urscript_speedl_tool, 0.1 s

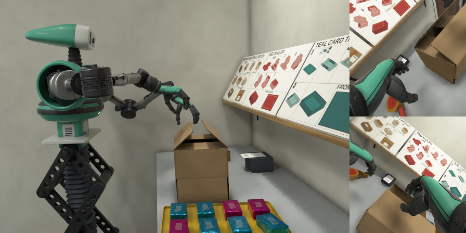R 14 145 1285, 33 93 15, 92 -35 17, 34, tips 15 22 125, 21 71 125, 4 71 125, -12 72 121, -28 74 109. L 49 239 1490, 2 99 -11, -92 6 38, 73, tips 15 -2 124, 21 -89 125, 4 -91 125, -12 -92 122, -28 -94 107. Base. Camera 503, -1 14 99, 100 6 0

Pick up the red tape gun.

speedl(in_tool([0.000, 0.000, 0.000, 0.00, 0.00, 0.00]), a=5) # right
rq_move(165) # right
set_thumb([0.000, 0.000, 0.000]) # right
set_index([0.000, 0.000, 0.000]) # right
set_middle([0.000, 0.000, 0.000]) # right
set_ring([0.000, 0.000, 0.000]) # right
set_little([0.000, 0.000, 0.000]) # right
speedl(in_tool([-0.165, 0.031, 0.149, 0.16, -0.24, 1.04]), a=5) # left
rq_move(92) # left
set_thumb([0.008, 0.018, -0.004]) # left
set_index([0.000, -0.023, -0.002]) # left
set_middle([0.000, -0.037, 0.000]) # left
set_ring([0.000, -0.033, 0.000]) # left
set_little([0.001, 0.040, -0.001]) # left
set_base([0.000, 0.000, 0.00])
